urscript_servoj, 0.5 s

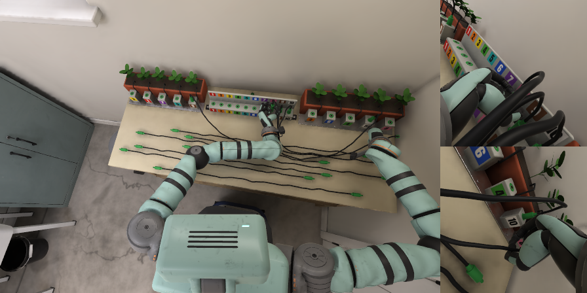R joints 55 92 -58 102 67 -60 54, 541 -490 56, 3 -37 -93, 100 1 3, 0, tips 14 34 90, 16 41 91, 6 38 52. L joints 77 5 -75 68 130 107 -29, 635 -95 88, 89 -43 -13, -43 -90 5, 3, tips 15 -28 90, 15 -49 91, 6 -38 52. Torso joints 215. Base. Camera 195 -36 940, 25 15 -96, 18 -98 -10
servoj([0.9599, 1.6086, -1.0062, 1.7837, 1.1655, -1.0480, 0.9360]) # right
rq_move(255) # right
set_thumb([0.014, 0.034, 0.090]) # right
set_index([0.016, 0.041, 0.091]) # right
set_middle([0.006, 0.038, 0.052]) # right
servoj([1.3500, 0.0862, -1.3055, 1.1813, 2.2694, 1.8662, -0.5059]) # left
rq_move(246) # left
set_thumb([0.015, -0.028, 0.090]) # left
set_index([0.015, -0.049, 0.091]) # left
set_middle([0.006, -0.038, 0.052]) # left
set_torso([0.215])
set_base([0.000, 0.000, 0.0000])

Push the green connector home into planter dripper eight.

servoj([0.9938, 1.6575, -0.9851, 1.7791, 1.2620, -1.0629, 0.8633]) # right
set_thumb([0.017, 0.046, 0.082]) # right
set_index([0.019, 0.028, 0.081]) # right
set_middle([0.006, 0.037, 0.053]) # right
servoj([1.4088, 0.1873, -1.3561, 1.3924, 2.2048, 2.1838, -0.6623]) # left
rq_move(255) # left
set_thumb([0.016, -0.035, 0.087]) # left
set_index([0.016, -0.042, 0.087]) # left
set_middle([0.006, -0.038, 0.053]) # left
